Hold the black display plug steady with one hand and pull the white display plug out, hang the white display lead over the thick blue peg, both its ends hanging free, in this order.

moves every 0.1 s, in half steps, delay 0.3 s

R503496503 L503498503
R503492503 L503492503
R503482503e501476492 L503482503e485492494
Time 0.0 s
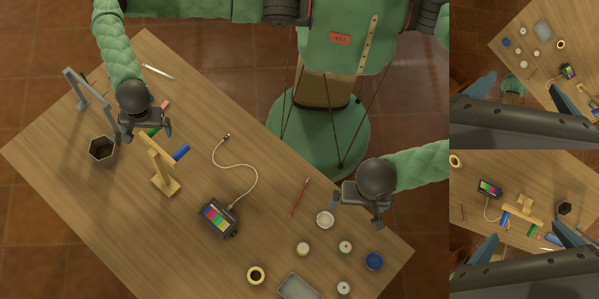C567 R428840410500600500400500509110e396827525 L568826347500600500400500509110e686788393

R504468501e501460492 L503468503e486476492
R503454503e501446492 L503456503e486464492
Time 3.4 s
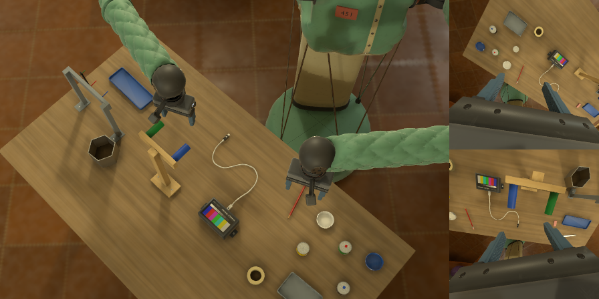C567 R450853428500600500408500540073e396820540 L534845365494599490407498538074e663777382

R539572531501514498494 L447582531495512502495e435550491
R541574531500514500500 L444586534495514502500e428554493
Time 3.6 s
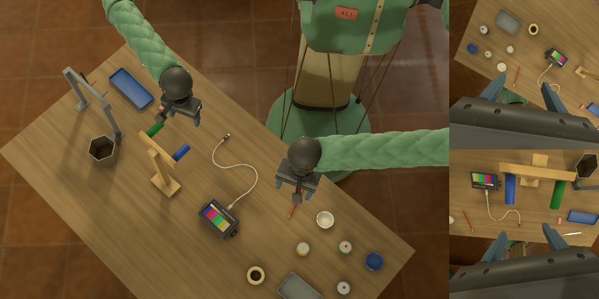C567 R454862431499600500410500545068e397823542 L527854368493599489410498543068e657782380

R539576531500516500495 L444584532495514502494e433556495
R538576530498516499500 L444584532496514505500e434556498
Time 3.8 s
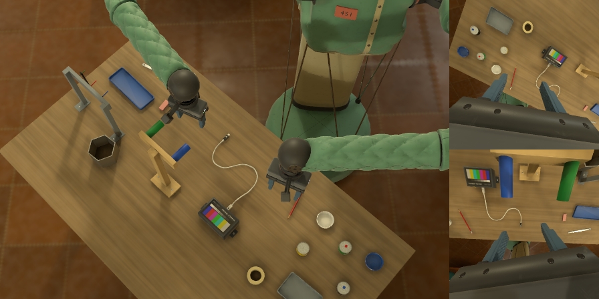C567 R458870434500600500413500549062e397824544 L521864371491599487412498547063e651786379

R539578531498514499495 L445584530496514505496e431558501
R538576530500514500500 L448586529495514502500e432560503
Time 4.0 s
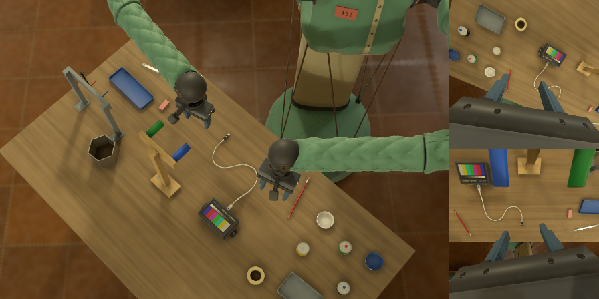C567 R462878437500600500416500554057e397825545 L515873374490599486414499551057e644791379

R538576530500514500496e494472478 L448586529495514502495
R536578527500512500500e492456467 L449586525494512504500
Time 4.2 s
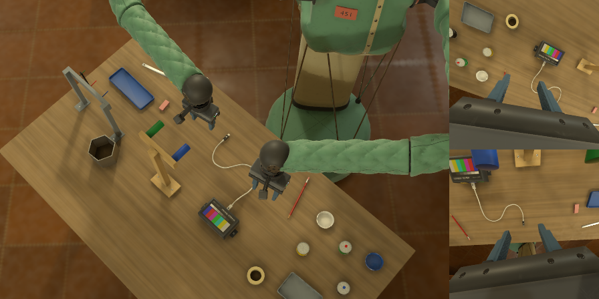C567 R466887440500600500419500559052e398826546 L508883377488598485417498556053e638797379

R535580527498512499495e490446451 L449588525494512504496
R533582526498512499500 L450590523495512502500
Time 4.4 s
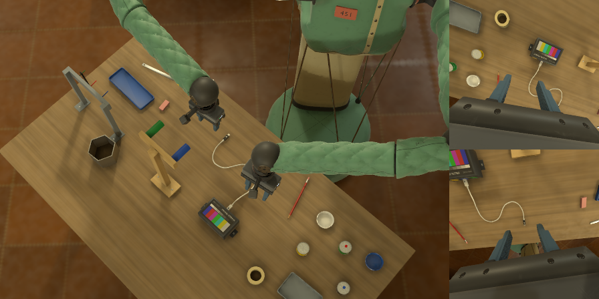C567 R470896443500600500423500563048e397824544 L502892380487598484420499560048e631803379

R535588527500512500500 L451588521495510502497
R528586522500510500500 L457588515497508503500
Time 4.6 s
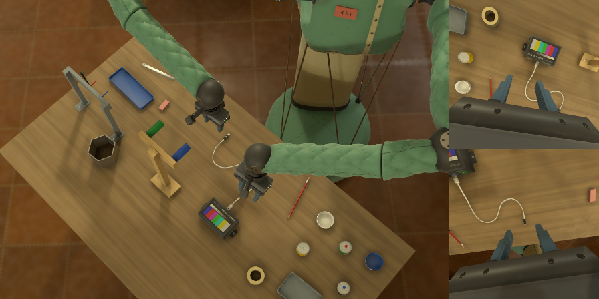C567 R473905446500600500425500566043e396818540 L497902382485597483423499564044e625809380

R523580518500508500500 L464586509497508503500
R516568513500506500500 L474570505
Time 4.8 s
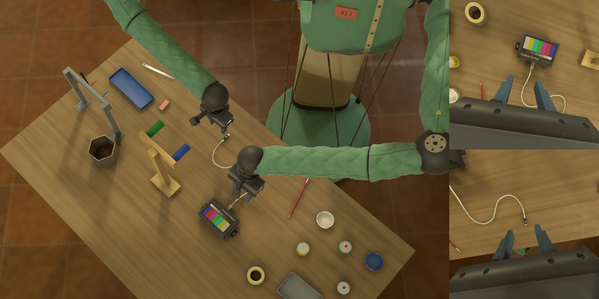C567 R477915448500600500428500570043e395814532 L491912385484597482425500567041e618815382

R510552508498504499497e502502451 L485552500497502501500
R505528504e502508479 L494526498
